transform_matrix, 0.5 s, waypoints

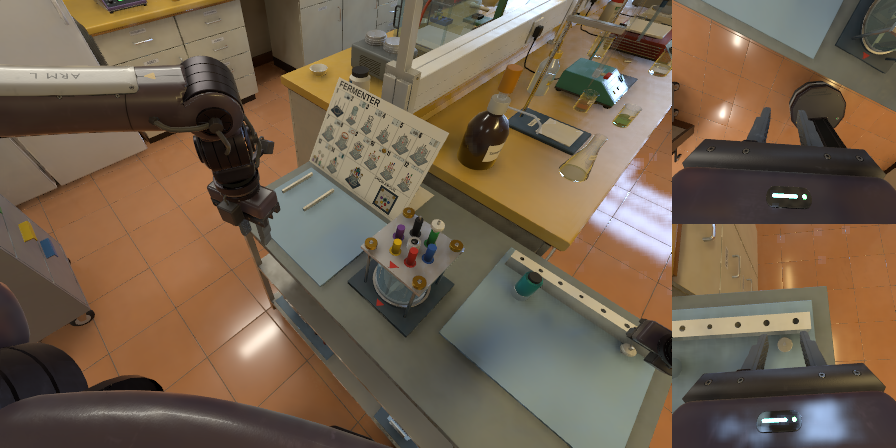R 530 -544 80, 50 -27 -82, -48 -88 0, 45. L 430 277 272, 0 0 -100, -19 -98 0, 37. Base. Camera 129 21 750, 60 19 -78, 29 -96 0
right matrix: 0.721 -0.476 0.503 0.530 -0.390 -0.879 -0.274 -0.544 0.573 0.002 -0.819 0.080; gripper: 0.045
left matrix: 0.982 -0.187 0.001 0.430 -0.187 -0.982 -0.003 0.277 0.001 0.002 -1.000 0.272; gripper: 0.037
base: 0.000 0.000 0.000

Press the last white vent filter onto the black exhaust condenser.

right matrix: 0.716 -0.477 0.509 0.531 -0.391 -0.879 -0.272 -0.543 0.578 -0.004 -0.816 0.064
left matrix: 0.982 -0.187 0.001 0.430 -0.187 -0.982 -0.004 0.277 0.001 0.004 -1.000 0.272
